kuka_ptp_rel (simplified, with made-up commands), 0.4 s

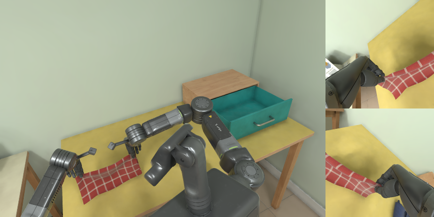R joints 115 21 -95 103 -113 88 -88, 535 -31 134, 0 0 -100, 98 -18 0, 0, tips 15 36 125, 21 49 125, 4 48 126, -12 47 122, -28 49 110. L joints 92 47 -67 99 65 -80 39, 590 208 135, 0 0 -100, -98 18 0, 0, tips 15 -39 126, 22 -52 126, 3 -49 126, -13 -47 121, -28 -49 109. Torso joints 185. Base. Camera -172 232 857, 70 -46 -54, -60 -80 -9

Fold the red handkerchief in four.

R: PTP_REL {A1 -5.95, A2 -1.51, A3 -3.37, A4 -11.27, A5 -5.17, A6 -8.36, A7 -5.98}
L: PTP_REL {A1 -3.69, A2 -7.78, A3 -1.76, A4 -14.51, A5 -4.07, A6 7.67, A7 -5.51}
